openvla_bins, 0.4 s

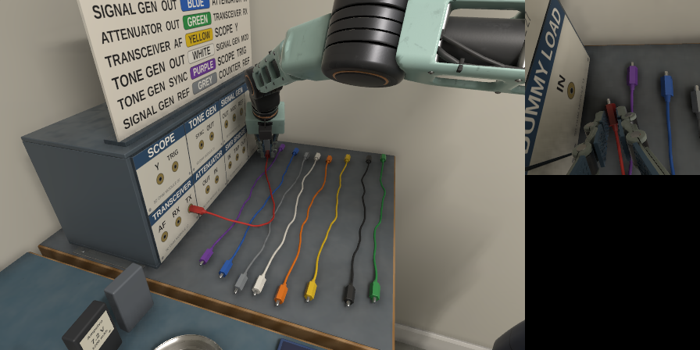R 15 -71 921, 4 48 88, 100 0 -5, 14. Camera 440, -3 -86 -51

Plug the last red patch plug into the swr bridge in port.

126 116 92 127 81 99 1
